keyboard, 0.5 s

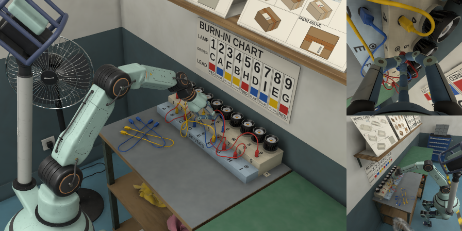R 170 1046 1491, 61 78 13, 76 -63 18, 4, tips 0 -5 144, 12 4 146, -12 4 146. Base. Camera 1161, 0 57 82, 100 0 0

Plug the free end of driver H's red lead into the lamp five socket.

> d1 f4 s1 i2 l1 z3 thumb 0 -1 0 index -1 0 -1 middle 1 0 -1
